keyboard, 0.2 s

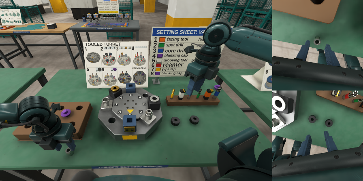R 226 296 353, 0 100 0, 85 0 52, 36. L -264 444 198, 0 100 -1, 100 0 2, 42. Base. Head -22 40. Camera 508, 0 64 76, 100 0 0

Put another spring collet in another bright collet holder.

L> a2 f15 w1
